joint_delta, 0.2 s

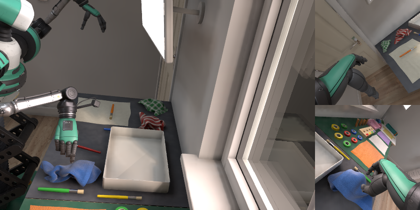R joints 90 80 -81 123 54 -108 118, 443 -400 116, 2 -1 -100, 18 -98 1, 20, tips 15 22 124, 15 71 125, 6 43 73, -10 40 65, -21 39 59. L joints -4 86 65 111 92 -103 17, 392 433 380, 0 0 -100, -100 0 0, 96, tips 15 12 123, 21 -106 124, 4 -106 125, -13 -107 122, -28 -104 102. Torso joints 184. Base. Camera 620 -1323 808, 10 89 -44, 99 -5 13

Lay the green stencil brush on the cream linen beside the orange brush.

R479525493482491523514499t500500501i500500501m499500500r500500501l500500501 B500500500
